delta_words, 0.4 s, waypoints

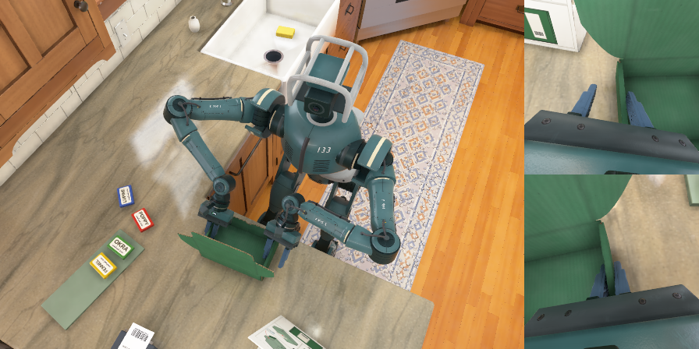R -217 1366 615, -31 77 -57, -91 -7 40, 11. L 7 1335 518, -32 72 -62, -81 14 57, 53. Base. Camera 1402, -2 84 54, 100 2 0

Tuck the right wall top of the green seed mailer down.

R left 3 down 6 tipaway 1 cw 1 tipleft 1 close 3 L right 1 tipaway 0 close 1 B500500500
